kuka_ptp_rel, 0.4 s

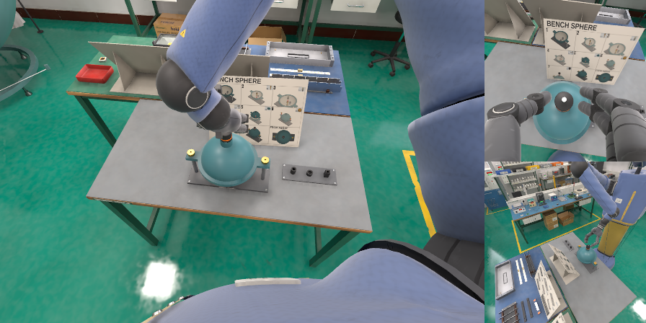R joints 118 8 -130 135 -74 -29 -41, 644 -86 325, 59 -17 -79, -27 -96 0, 49, tips 0 -37 177, 15 35 178, -15 35 178. Torso joints 866. Head -13 55. Camera 127 -20 870, 55 -13 -82, -23 -97 0

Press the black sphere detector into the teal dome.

PTP_REL {A1 3.91, A2 9.26, A3 -2.35, A4 5.50, A5 1.33, A6 -1.91, A7 -5.46}
GRIP(49.5)
